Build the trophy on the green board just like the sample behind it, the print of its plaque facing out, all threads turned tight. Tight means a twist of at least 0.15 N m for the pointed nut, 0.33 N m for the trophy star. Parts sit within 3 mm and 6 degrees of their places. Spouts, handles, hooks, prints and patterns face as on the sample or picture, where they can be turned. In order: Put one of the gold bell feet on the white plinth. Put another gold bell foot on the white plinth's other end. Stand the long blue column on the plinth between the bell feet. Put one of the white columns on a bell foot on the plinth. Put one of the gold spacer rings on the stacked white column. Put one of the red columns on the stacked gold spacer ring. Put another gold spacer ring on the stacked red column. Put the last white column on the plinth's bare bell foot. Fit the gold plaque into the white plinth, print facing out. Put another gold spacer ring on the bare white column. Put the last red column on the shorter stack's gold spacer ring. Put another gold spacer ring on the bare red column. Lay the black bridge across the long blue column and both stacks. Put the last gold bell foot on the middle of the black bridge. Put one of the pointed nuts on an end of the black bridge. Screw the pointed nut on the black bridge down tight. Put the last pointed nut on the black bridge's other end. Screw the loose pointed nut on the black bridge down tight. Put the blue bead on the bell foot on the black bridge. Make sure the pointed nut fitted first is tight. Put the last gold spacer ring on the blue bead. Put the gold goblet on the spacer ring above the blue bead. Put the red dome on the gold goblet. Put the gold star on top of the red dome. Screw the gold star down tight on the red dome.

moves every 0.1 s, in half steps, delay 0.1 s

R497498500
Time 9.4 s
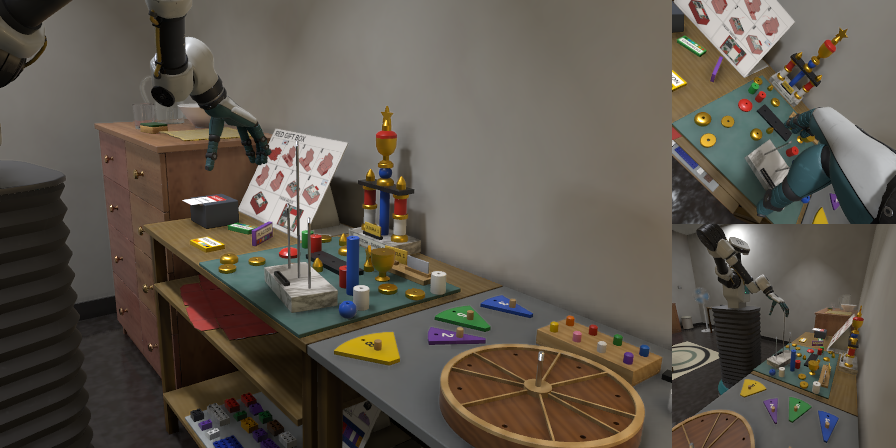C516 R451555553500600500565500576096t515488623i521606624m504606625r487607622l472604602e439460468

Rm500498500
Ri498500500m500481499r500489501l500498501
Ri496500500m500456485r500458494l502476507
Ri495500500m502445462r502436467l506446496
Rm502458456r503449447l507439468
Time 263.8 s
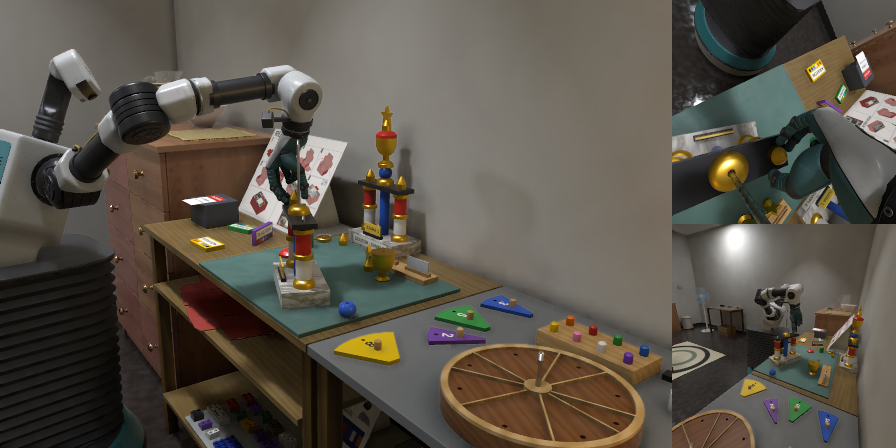C516 R482576566537593493424534555032t515523624i524570625m506570625r490541566l479539559e409529538

hold
R496498499499482499500
R494496495499442499500
R496496493500410500500
R496496493500400500500
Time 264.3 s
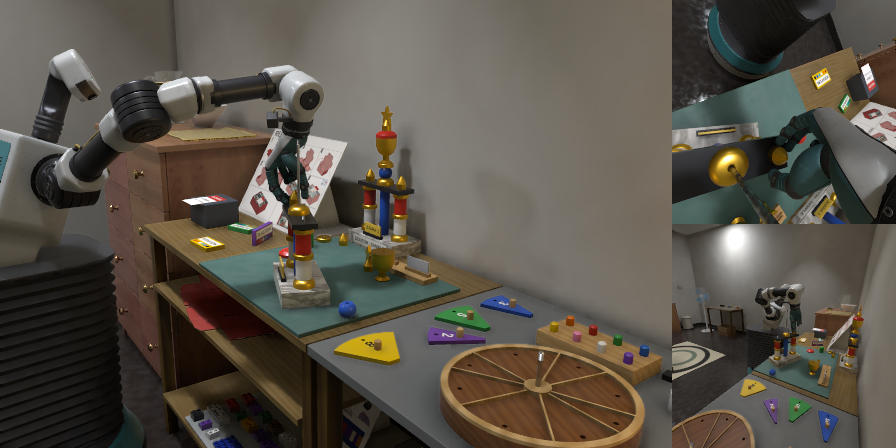C516 R482576566537593501413535535031t515523624i524570625m506570625r490541566l479539559e411527542

R497498494501416501500
R496496496500450500500
hold
R496496502
R497496500500500500500
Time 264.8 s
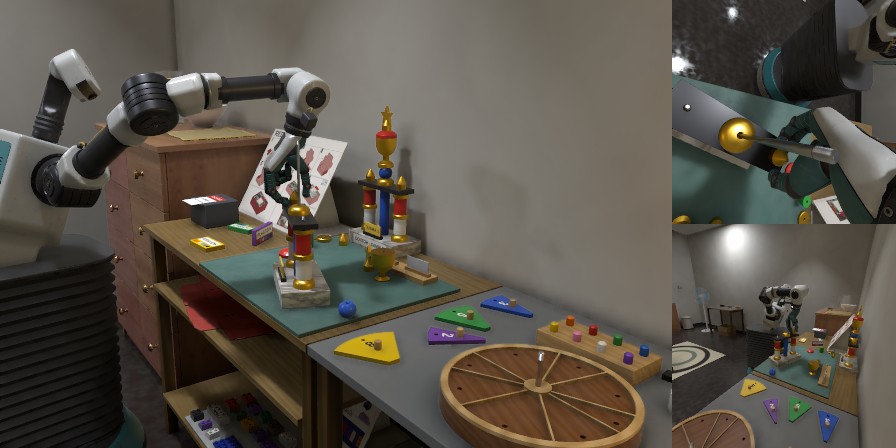C516 R482576566532593518406534491031t515523624i524570625m506570625r490541566l479539559e412526546

hold
hold
R494498500500508500500t500503500i500498500m500497500
R494498500500514500500t500504500i500496500m500496500
R494496500500512500500t500504500m500496500
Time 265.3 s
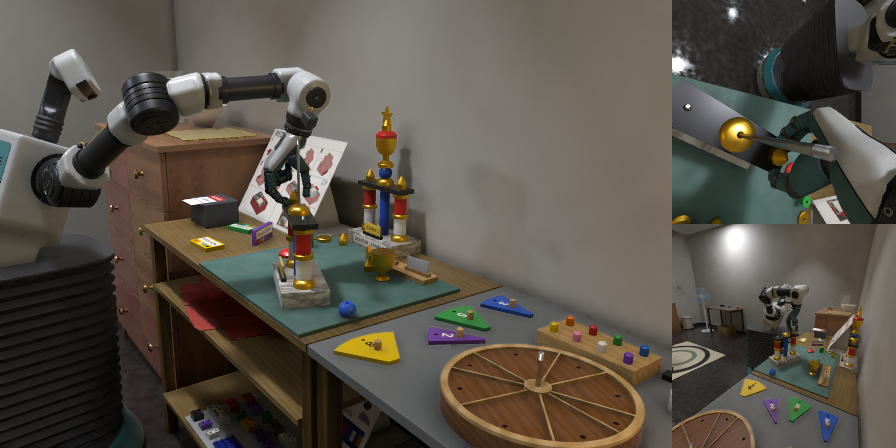C516 R482576566532593517406534494029t515524624i524569625m506568625r490541566l479539559e412526546

R497496500500510500500t500503500i500496500m500495500
R496496502501524499500t500503500i500496500m500496500
R497498503501544499500t500503500i500498500m500498500
R496498504499566499500t500503500i500501500m500501500
R497498506500578500500t500503500
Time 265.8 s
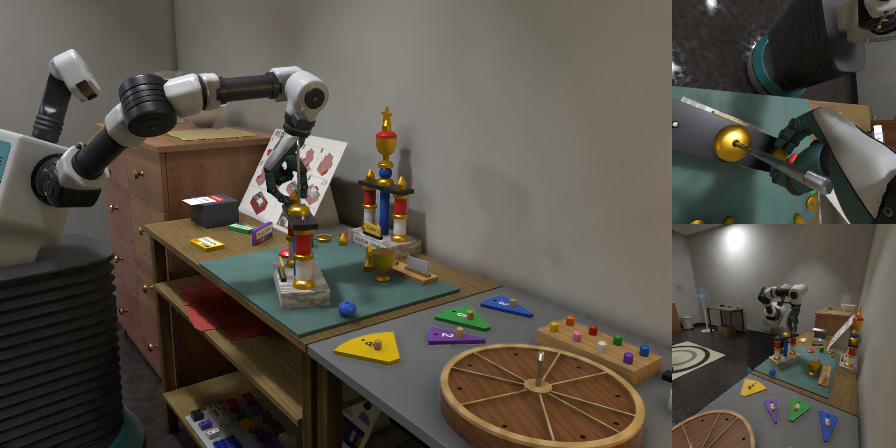C516 R481576566536593510407534516021t515529624i524566625m506565626r490541566l479539559e411527543

R499498507500584500500t500503500
R499498504500582500500t500502500i499497500m500497499r500500499
R499496504500576500500t501506498i499494499m500494498r500500497l500500498
R499496504501572499500t501510497i499491498m500492498
R500496503500570497500r500500497l501500497
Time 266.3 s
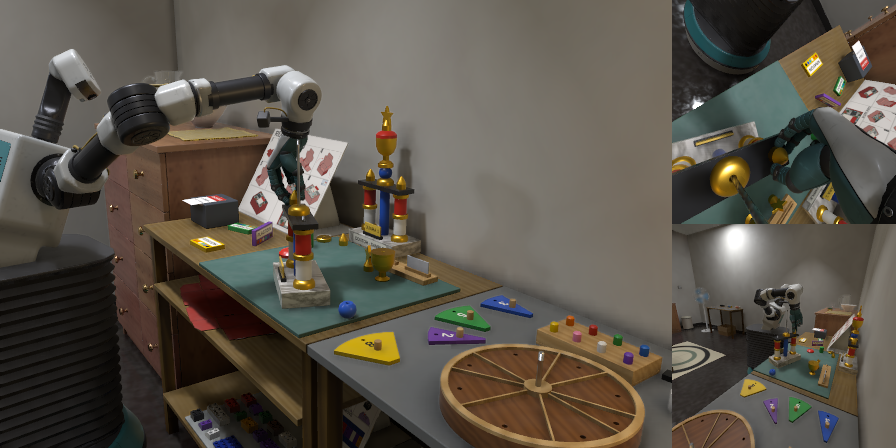C516 R482576566534593485437534570018t515532624i524566626m507564625r490541565l479539558e408532535

R500496503499568499500t501509498m499494498r500500497
R501496501500568500500t501510497r500500497l501501497
R501496501500566500500t501511497i498492498r500500497
R501496501501568499500m500495498r500500497l500500498
R501496501499568499500l500500498
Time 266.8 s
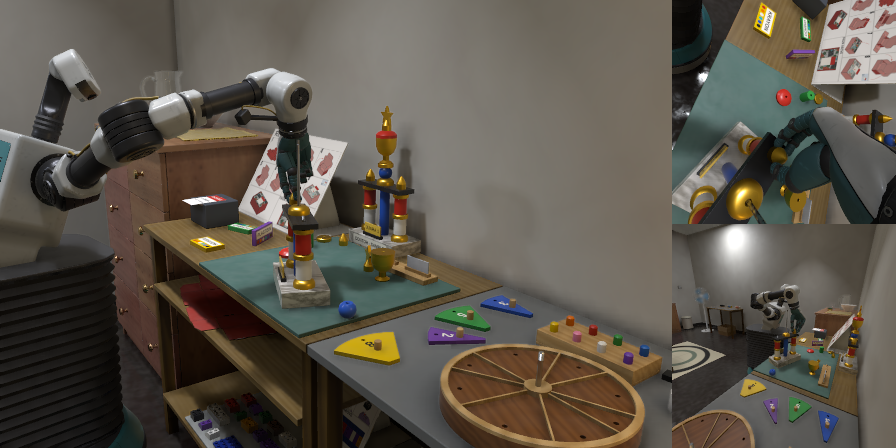C516 R482576566520593469485534593017t516532624i524566626m506563625r490540560l479540555e408539528

R503496500499572499500r500501497l500500498
R503496500499576499500
R504498498499584499500
R504498498499590499500t499511497m500497499r499501499l500501499
R504496496500596500500
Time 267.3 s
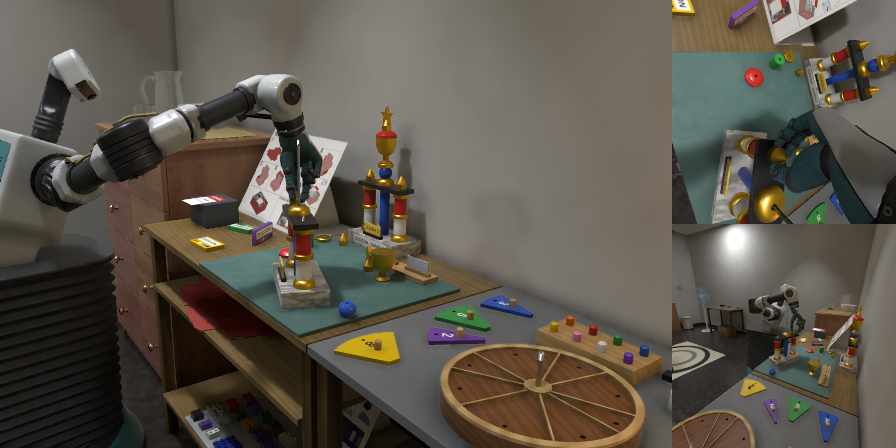C516 R482576566498593463544534583017t516532624i524565626m506562625r490541557l479540552e409546525

R504496496500592500500
R501498496499562499500r500501499l500501499
hold
hold
R497496497499500501500
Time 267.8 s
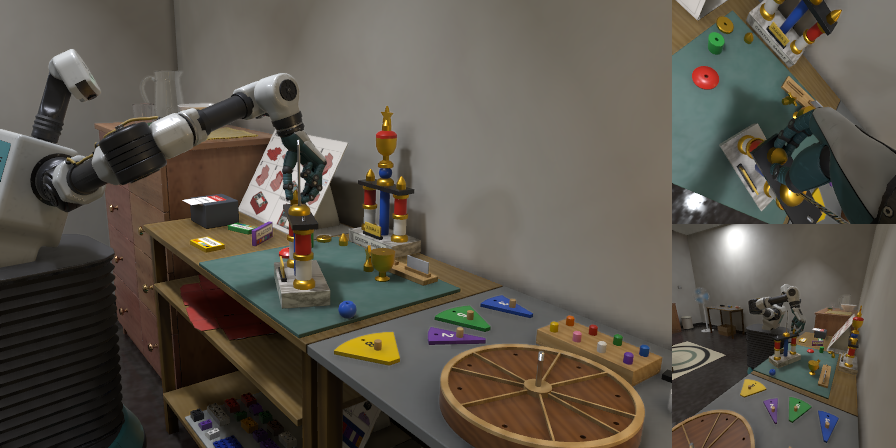C516 R483576566480593469579534551017t515531624i524565625m506562625r490542556l478542551e409547525

hold
hold
hold
R500496494500536500500
R501496493500574500500
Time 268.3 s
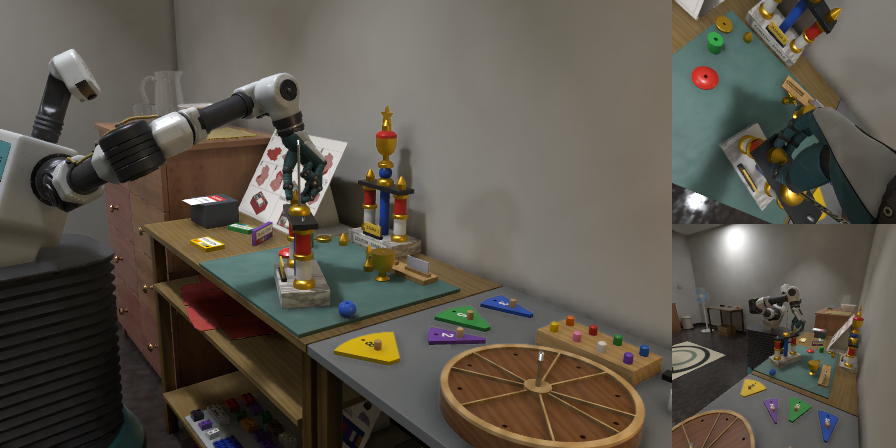C516 R483576566479593469580534549017t515531624i524565625m506562625r490543556l478542551e409545526

R500496492497596500500
R498496490497598500500
R498496490497592500500
R498496490499580501500
R497496492499552501500
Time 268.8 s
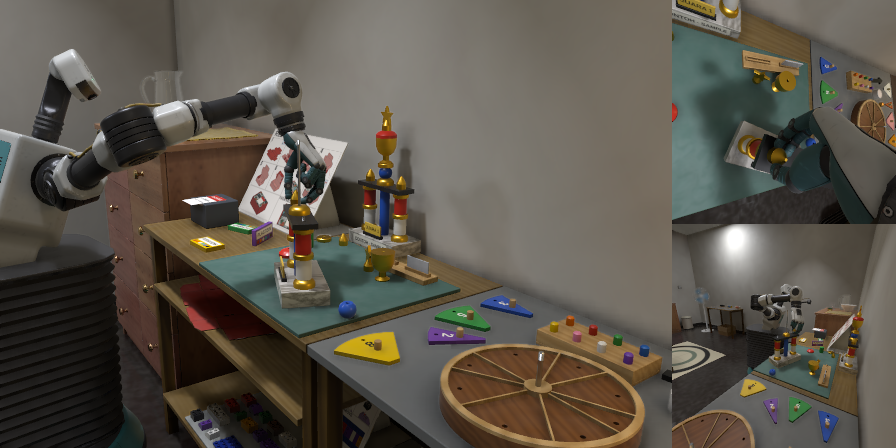C516 R483576566464593492592534481017t515531624i524565625m506562625r490543556l478542551e409536531

Rt499512496
hold
hold
R498496496t500507498i499497499m500499500
R500496497497496500500t500501500i500501500m500501500
R499496499497474500500t500498500i500503500m500503500
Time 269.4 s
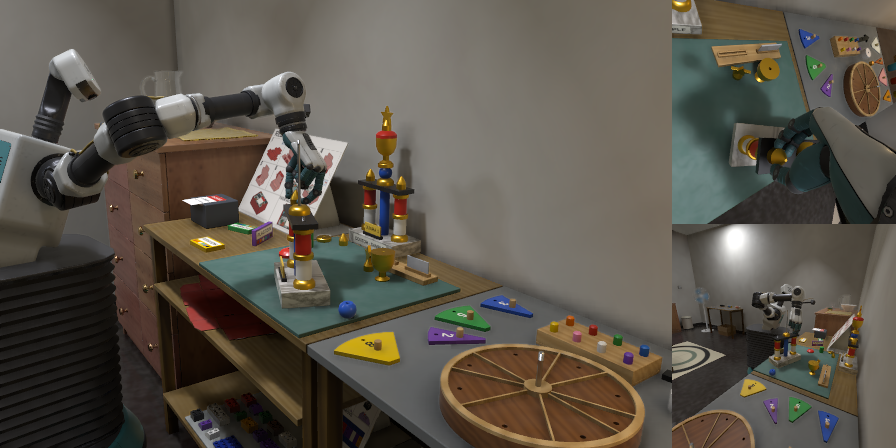C516 R483576566463593498588534467018t515530624i524564625m506561625r490543556l478542551e409535532

R497496500500446500500t500497500i500505500m500505500
R494496503501416501500t499495499i500505500m500507500r500499502l500499501
R495496506500398500500t500495499i500503500r500497503l501497503
R493496507500388500500t500497500r500498506l501498505
R490498507500384500500r500499504
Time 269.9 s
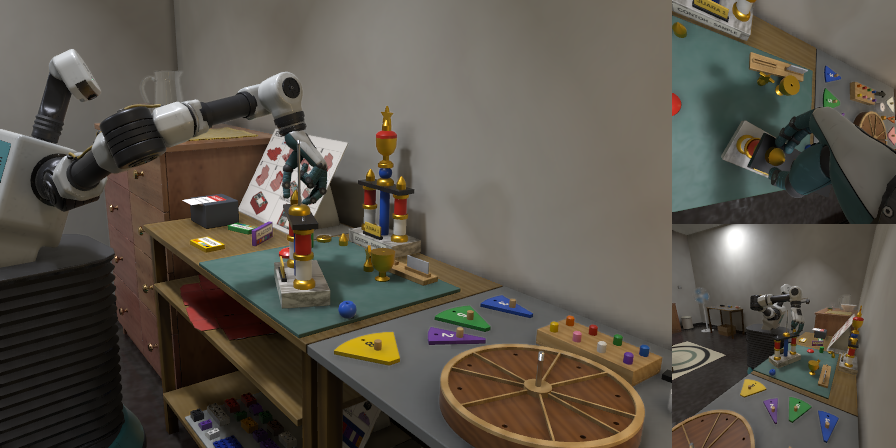C516 R483576566471593477592534521030t515524624i524570625m506569625r490540558l478540553e409543527

R489498506500384500500r500500503l500500502
R489496503500384500500t500501500r500500502l500500502
R490496502500386500500r500500502
R490496499500390500500r500500502
R490498499500392500500r500500502l501500502
